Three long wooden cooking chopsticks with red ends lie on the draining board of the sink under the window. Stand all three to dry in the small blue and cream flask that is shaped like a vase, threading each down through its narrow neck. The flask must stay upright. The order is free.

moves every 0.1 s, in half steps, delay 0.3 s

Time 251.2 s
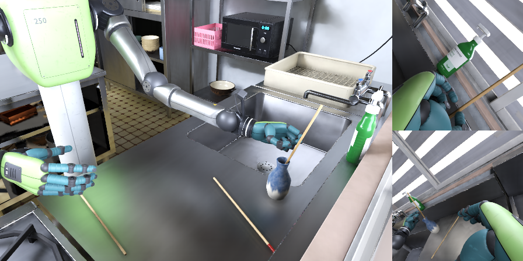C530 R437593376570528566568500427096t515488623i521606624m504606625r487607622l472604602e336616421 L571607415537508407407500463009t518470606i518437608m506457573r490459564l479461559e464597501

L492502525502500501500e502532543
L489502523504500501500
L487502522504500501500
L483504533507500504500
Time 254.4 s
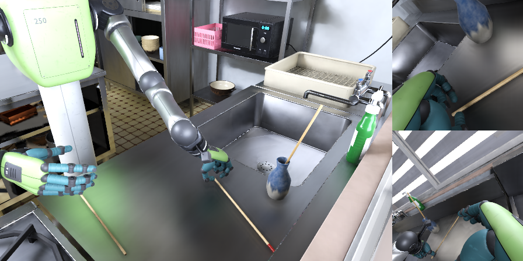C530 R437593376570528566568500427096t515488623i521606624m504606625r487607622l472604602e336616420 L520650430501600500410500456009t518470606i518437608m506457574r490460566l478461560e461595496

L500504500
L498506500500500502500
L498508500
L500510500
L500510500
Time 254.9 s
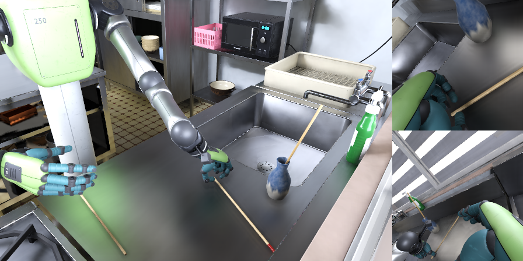C530 R437593376570528566568500427096t515488623i521606624m504606625r487607622l472604602e336616421 L520651430501600500410501456009t518470606i518437608m506457574r490460566l478461560e461595496

L500510498
L500510498
L500510500
L500508500
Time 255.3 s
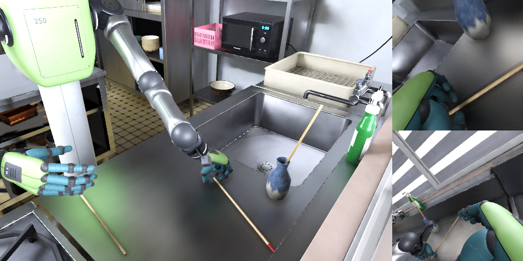C530 R437593376570528566568500427096t515488623i521606624m504606625r487607622l472604602e336616421 L520653430500600500410500456009t518470606i518437608m506457574r490460566l478461560e461595496

L500510500
L500510500
L500500500
hold
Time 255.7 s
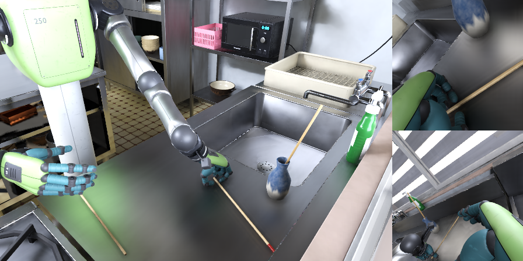C530 R437593376570528566568500427096t515488623i521606624m504606625r487607622l472604602e336616421 L520655430500600500410500456009t518470606i518437607m506457574r490460566l478461560e460594495

hold
hold
Li500499501
hold
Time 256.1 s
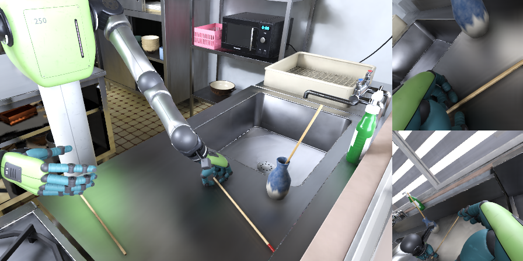C530 R437593376570528566568500427096t515488623i521606624m504606625r487607622l472604602e336616421 L520655429500600500410500456009t518470606i518437608m506457574r490460566l478461560e460594495

Lt500498500i500502500
Lt500495500i501505500
hold
Li501505500
Lt500498500i500505500
Li500505500
Lt500498500i500504500
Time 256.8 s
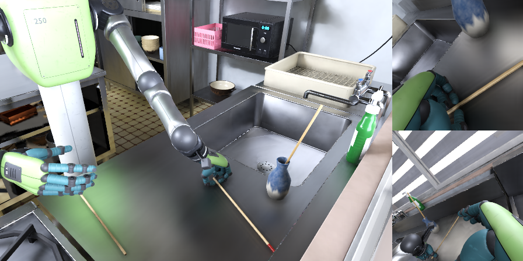C530 R437593376570528566568500427096t515488623i521606624m504606625r487607622l472604602e336616421 L520655429500600500410500456001t518465606i519442608m506457574r490460566l478461560e460594495

Lt500497500i501504500
L500504500t500500499i500501499
L500506500t500498498i500503498m500500498r500499498l501500498
Lt501496497i501504497m500500497r500500497
L498506500m500500497r500500497l501500497
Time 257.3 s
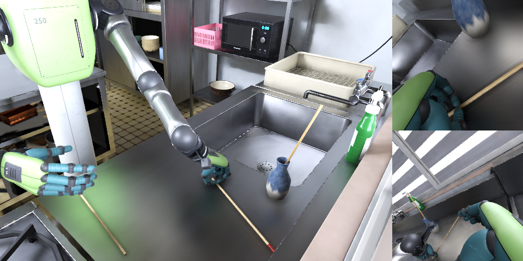C530 R437593376570528566568500427096t515488623i521606624m504606625r487607622l472604602e336616421 L520655430500600500410500456000t518464607i519446608m506457574r490460566l478461560e460594495

Lt501495498m500500497r500500497
L498508500t500495498i500504499m500500497r500500497l501500497
Lm500500497r500500497
Lm500500497r500500497l500500498
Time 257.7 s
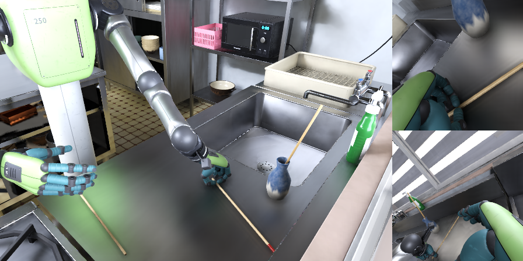C530 R437593376570528566568500427096t515488623i521606624m504606625r487607622l472604602e336616421 L520655430500600500410500456000t518464606i520447607m506457570r490460562l479461557e460594495

Lm500500497r500499497l500500498
hold
Lm500500497r500499498l500499498
hold
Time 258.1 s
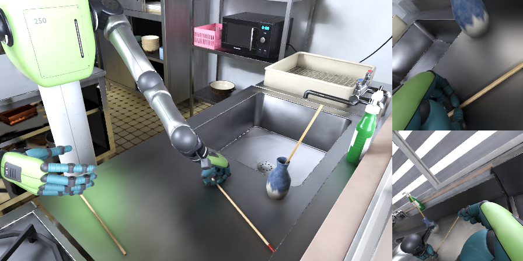C530 R437593376570528566568500427096t515488623i521606624m504606625r487607622l472604602e336616421 L520655429500600500410500456000t518464606i519447607m507457566r490460559l479461554e460594495

hold
L496504509m500499499r499499499l500499499
L492502516
L485502530
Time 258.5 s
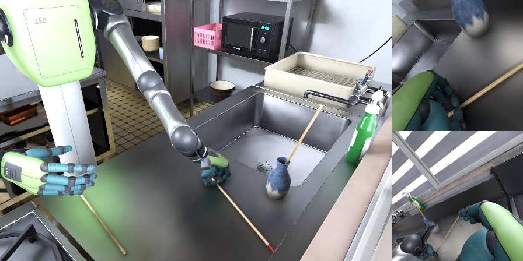C530 R437593376570528566568500427096t515488623i521606624m504606625r487607622l472604602e336616421 L520655429500600500410500457000t518464606i519446607m507457564r491459557l479460552e460594495

L480502544m500499500r500498499l500499500
L476502555
L473504560
L470504563
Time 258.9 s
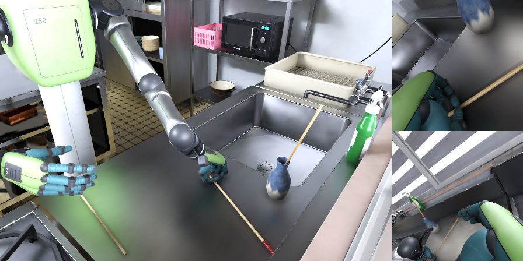C530 R437593376570528566568500427096t515488623i521606624m504606625r487607622l472604602e336616421 L518655434500600500410500457000t518464606i519447607m507456563r490458556l478459551e460599499

L470504563
L470504563500500502500
L472504562
L470504565e496526567
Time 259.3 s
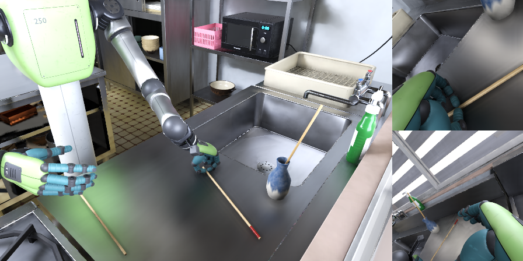C530 R437593376570528566568500427096t515488623i521606624m504606625r487607622l472604602e336616421 L511654448501600500410501457000t518464606i519447607m507455563r490457556l478458551e459611517

L472504562500498502500e495520565
L473506558e492518560
L474506554
L479506542
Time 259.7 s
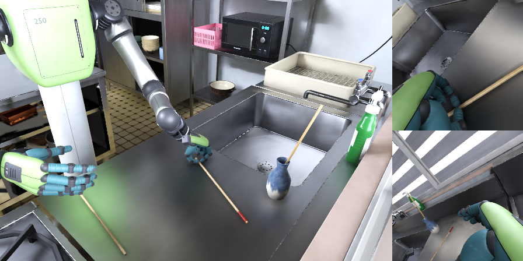C530 R437593376570528566568500427096t515488623i521606624m504606625r487607622l472604602e336616421 L505654461500600499410500456000t518464606i519447607m507455563r490457556l478458551e458617531

L487506530
L494508516
hold
hold
